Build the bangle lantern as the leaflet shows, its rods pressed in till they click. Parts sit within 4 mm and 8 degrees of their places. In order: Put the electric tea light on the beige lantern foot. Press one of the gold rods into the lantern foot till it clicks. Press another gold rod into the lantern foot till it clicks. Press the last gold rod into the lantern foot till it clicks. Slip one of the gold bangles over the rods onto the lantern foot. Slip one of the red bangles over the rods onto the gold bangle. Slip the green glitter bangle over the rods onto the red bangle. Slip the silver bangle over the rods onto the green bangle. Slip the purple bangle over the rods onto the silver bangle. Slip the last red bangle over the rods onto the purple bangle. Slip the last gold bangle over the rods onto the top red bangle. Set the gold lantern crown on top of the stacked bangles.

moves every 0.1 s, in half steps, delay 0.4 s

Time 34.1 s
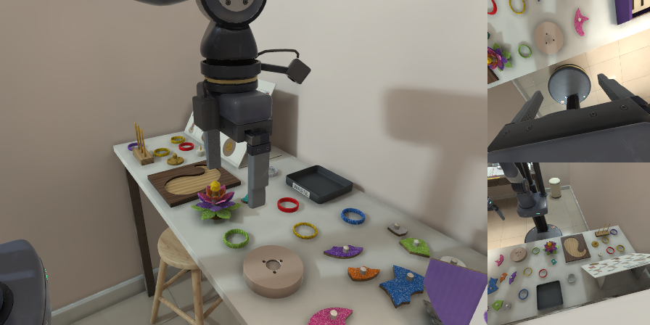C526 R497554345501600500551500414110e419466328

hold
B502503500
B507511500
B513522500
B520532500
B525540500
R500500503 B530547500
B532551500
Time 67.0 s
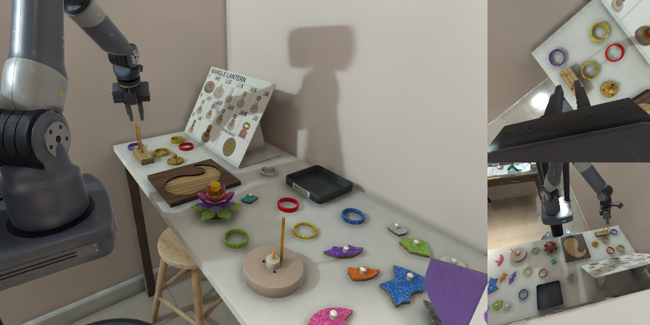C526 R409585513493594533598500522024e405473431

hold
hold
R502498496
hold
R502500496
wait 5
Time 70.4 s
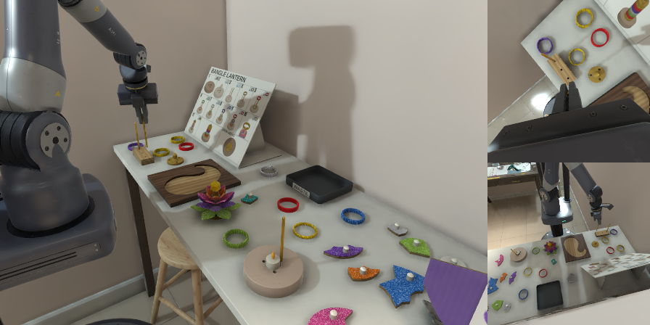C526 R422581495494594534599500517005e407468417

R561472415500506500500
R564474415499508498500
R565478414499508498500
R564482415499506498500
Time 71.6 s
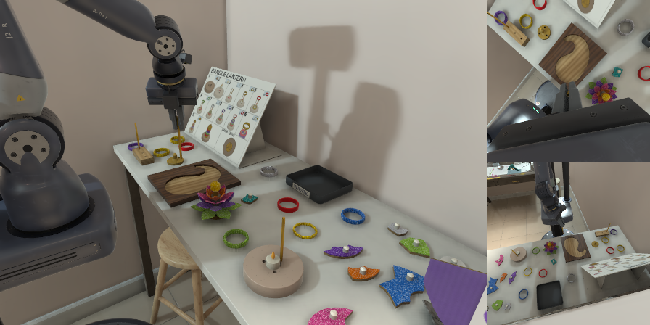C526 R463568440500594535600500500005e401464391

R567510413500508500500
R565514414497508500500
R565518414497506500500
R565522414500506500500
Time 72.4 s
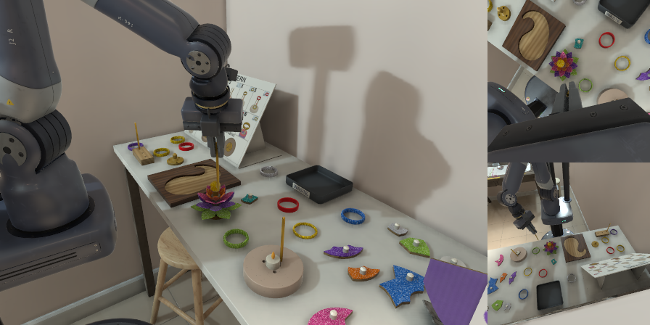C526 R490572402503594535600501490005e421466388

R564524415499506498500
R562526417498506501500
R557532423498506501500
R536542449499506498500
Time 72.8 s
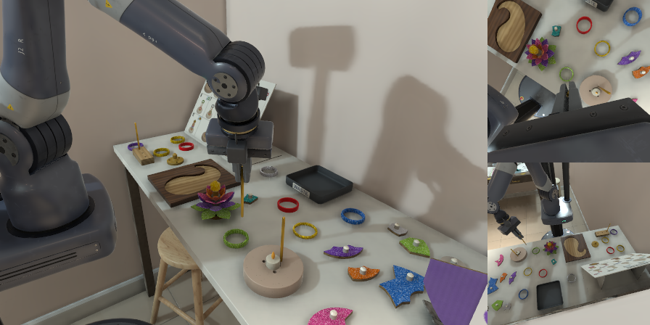C526 R504577384505594534599500484005e435472381

R516546475
R505532494
R502514499500500500500
R498504501
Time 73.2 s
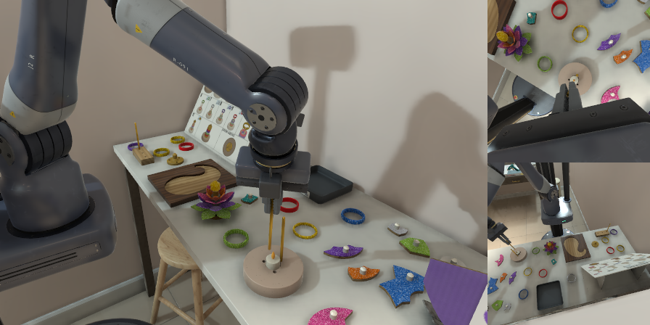C526 R515584368506594534598501480005e447480372

hold
hold
hold
hold
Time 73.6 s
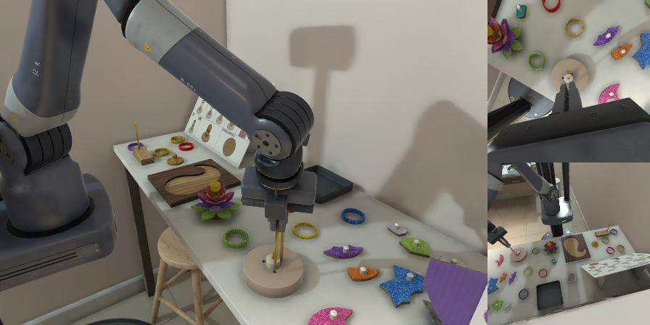C526 R516589367507594534598500480005e450482371

hold
R497500502
hold
hold
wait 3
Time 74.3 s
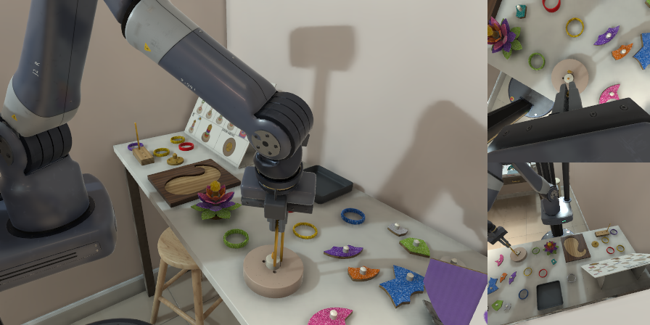C526 R516589367507594534598500480005e450482371

hold
R500506500
R503514500
R503514500
R500510500
R498510501
R498510501
R498508501
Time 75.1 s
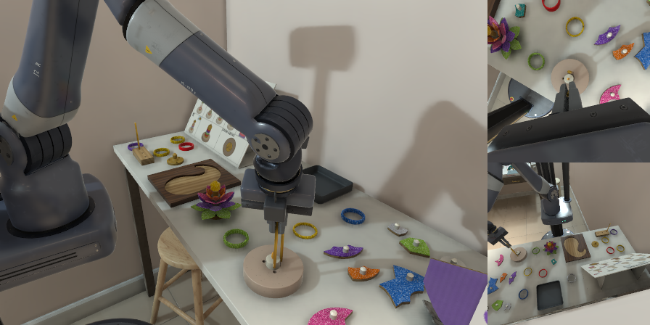C526 R516591367507594534598500480005e451483371

R498508501
hold
hold
hold
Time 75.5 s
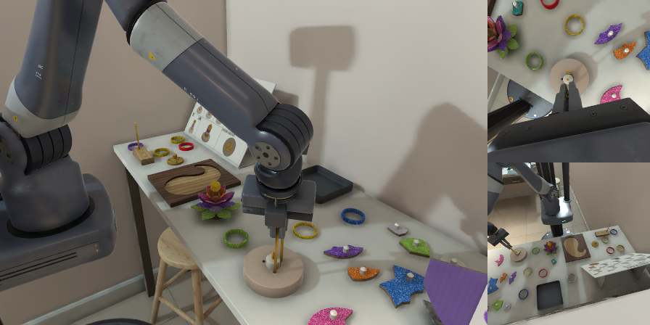C526 R516593367507594534598500480005e452484370

R498508501
R498516501
R498518501
R500518503
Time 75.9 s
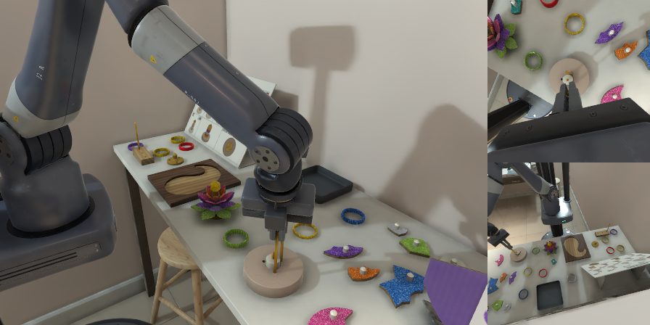C526 R516594367507594534598500480005e453484370

R500518503
hold
hold
R498512501
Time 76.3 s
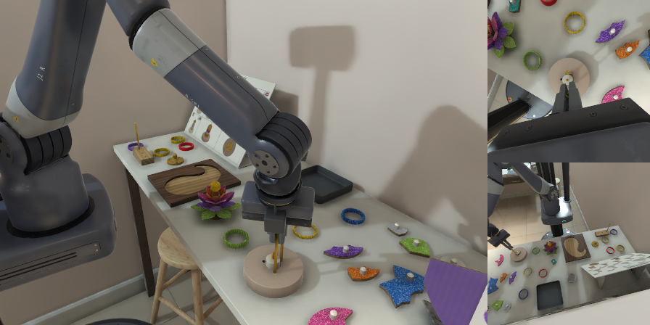C526 R516596367507594533598500480005e454485370

R498506501
R498500501
R498494501
hold
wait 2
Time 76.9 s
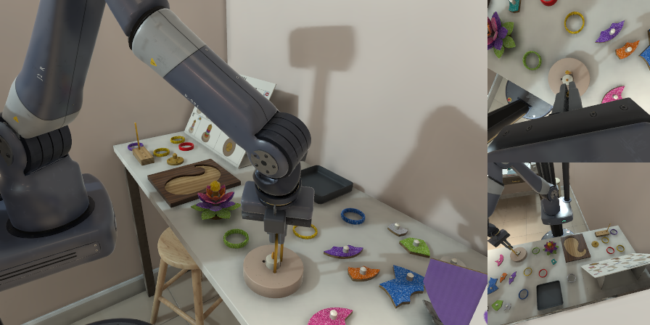C526 R516596367507594533598500480005e453484370

R497494500500500500512
hold
hold
hold
R500488500
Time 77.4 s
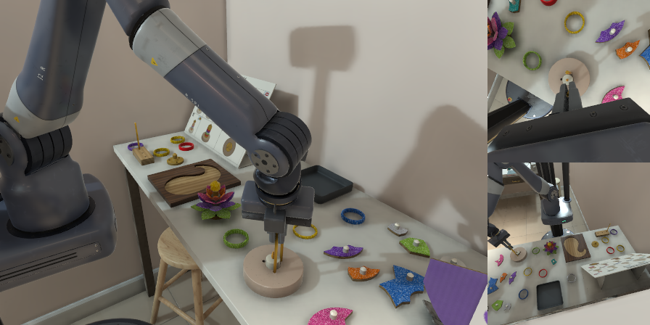C526 R516596368507594533598500480007e453484370

R500468500
R491452512500500500507
R476446531
R458458553
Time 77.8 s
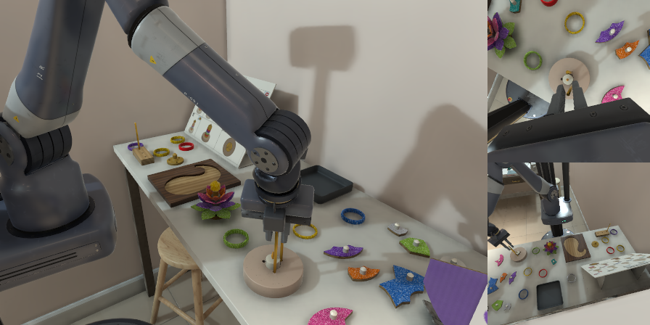C526 R516594367507594533598500480017e452484370

R447478572
R436494585
R435498589
R435498586
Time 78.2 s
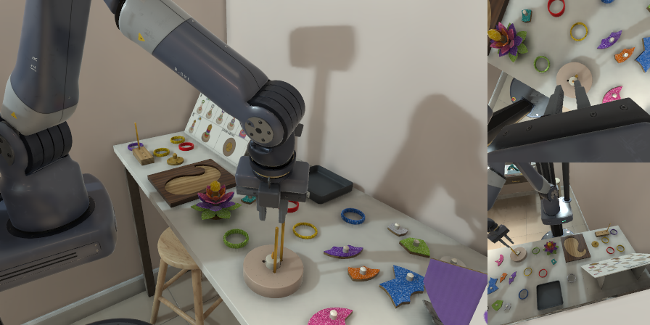C526 R511584374507594533598500480024e444477375

R435500586
R435500586
R435498586
R436498585
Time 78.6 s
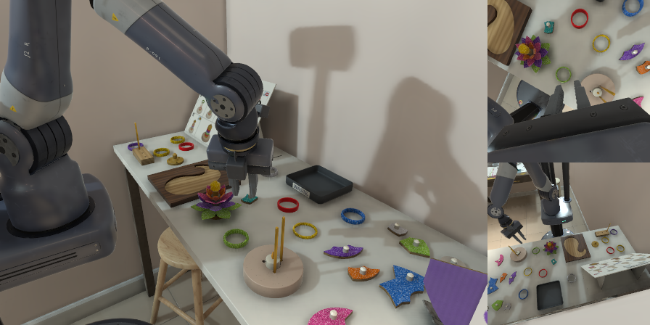C526 R498583393507594533598500480024e433470384

R436498585
R436498585
R438498586
R439498585
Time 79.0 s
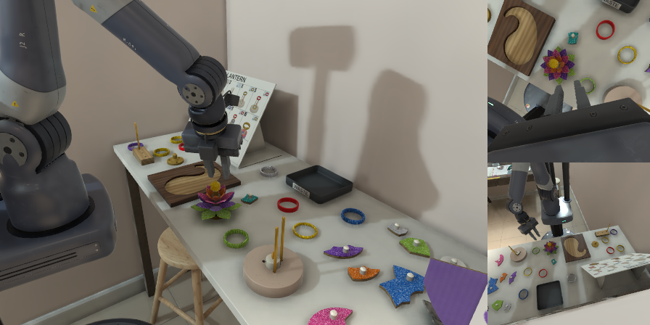C526 R484584412507594533598500480024e422467391

R438498586
R438498586
R438500583
R438498586
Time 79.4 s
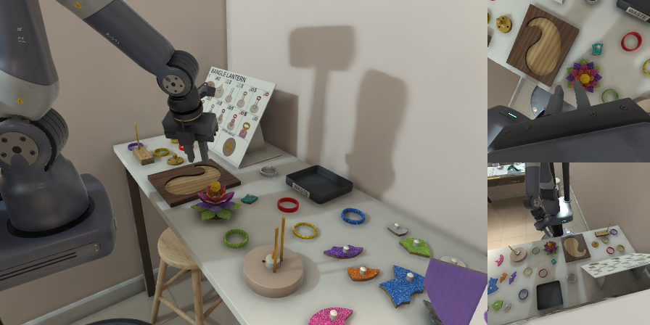C526 R470583431507594533598500480024e413465395

R438498586
R439498588
R439498588
R439498588
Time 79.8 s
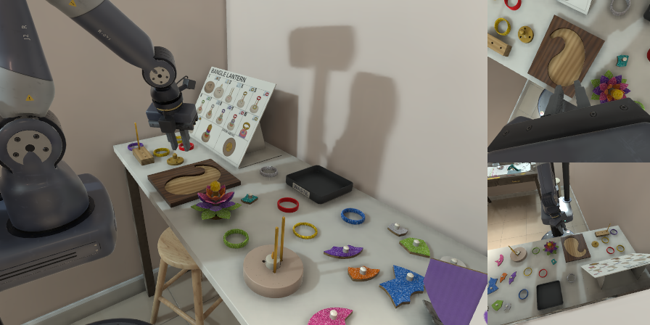C526 R458583448507594533598500479024e409464396

R439498588
R439500588
R439500588
R437498589
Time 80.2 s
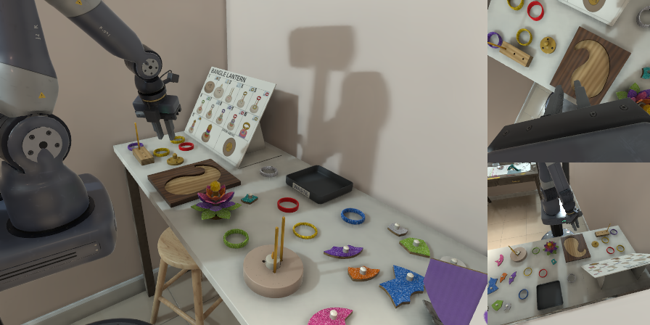C526 R442583469507594533598500479024e407465403

R439498588500500500500
R437498589
R438500586
R438500586
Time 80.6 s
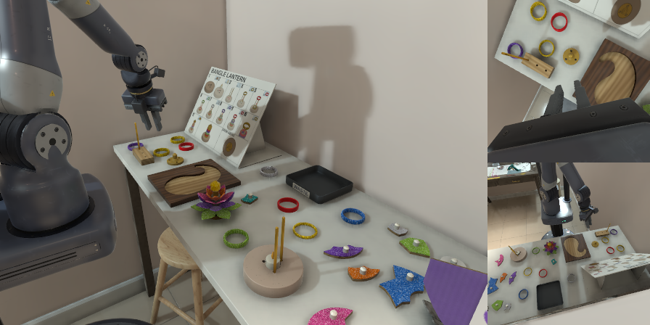C526 R428583488507594533598500479024e406467413

R439498585
R446500574
R460504556
R477506533
